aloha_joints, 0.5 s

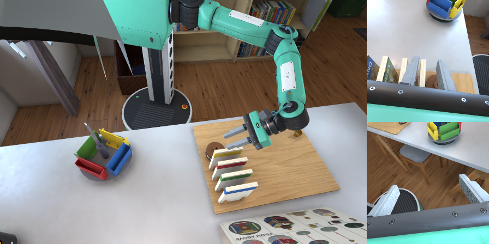R joints -17 52 44 129 -64 85 -38, 382 -365 258, 34 79 -51, 91 -41 -4, 110. L joints 80 78 -82 76 -39 73 -80, 604 508 218, 28 -76 -59, -94 -35 0, 32. Torso joints 557. Base. Camera 981 427 790, -58 -12 -80, -25 97 3
[1.396, 1.354, -1.429, 1.332, -0.676, 1.283, -1.405, 0.29, -0.294, 0.910, 0.763, 2.250, -1.124, 1.490, -0.663, 1.00, 0.557, 0.000, 0.000, 0.000]

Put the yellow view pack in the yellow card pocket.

[1.380, 1.421, -1.401, 1.252, -0.663, 1.352, -1.437, 0.29, -0.294, 0.911, 0.761, 2.249, -1.125, 1.489, -0.663, 1.00, 0.557, 0.000, 0.000, 0.000]
